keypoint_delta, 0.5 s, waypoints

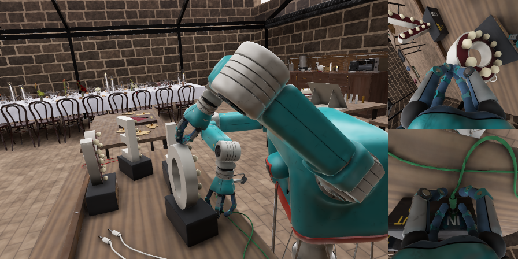R 48 499 724, -19 98 -10, -29 -15 -94, 34, tips 0 -23 123, 24 0 123, 0 24 123, -23 0 123. L -59 231 724, -61 76 21, 74 45 50, 0, tips 0 5 124, 6 0 124, 0 -6 124, -5 0 122. Base. Camera 546, -2 27 96, 100 8 0

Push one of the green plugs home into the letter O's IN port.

R503493502501501500501501500t500500500i500500500m500501500r500500500 L497508500504503498503503498t500481488i474500481m500526481r524500483 B500500500
